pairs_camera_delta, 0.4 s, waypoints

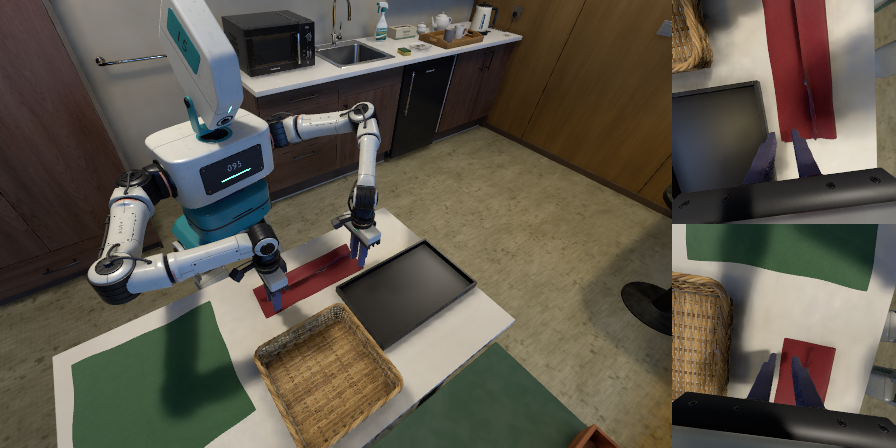R -178 224 938, -3 73 69, -56 -58 59, 28. L 70 115 1065, -3 72 69, -56 -59 59, 28. Base. Camera 1651, 3 -72 -69

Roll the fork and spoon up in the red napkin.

R: position x=-3 y=+29 z=+29 rotation rx=+2.4 ry=-1.1 rz=+1.4 | L: position x=+2 y=+32 z=+26 rotation rx=+2.2 ry=-0.9 rz=+1.1 | base forward=+0 left=+0 turn_left=+0.0
